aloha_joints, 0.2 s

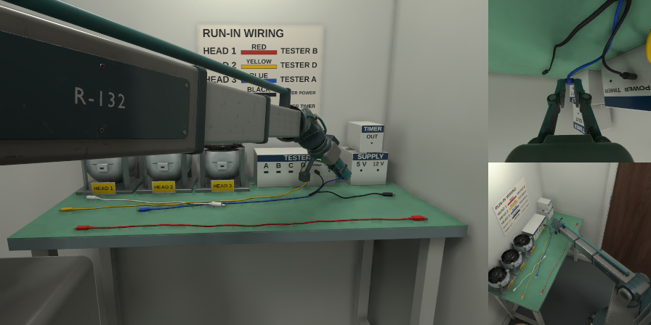R joints 31 82 181 181 -33 -43 45, 838 -562 72, 38 -65 -66, 86 50 0, 15. Torso joints 591. Base. Camera -69 -225 313, 97 -5 -22, -5 -100 -1
[0.533, 1.439, 0.181, 0.181, -0.571, -0.746, 0.794, 0.16, 0.591, 0.000, 0.000, 0.000]

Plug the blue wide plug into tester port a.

[0.522, 1.435, 0.161, 0.161, -0.391, -0.641, 0.518, 0.00, 0.591, 0.000, 0.000, 0.000]
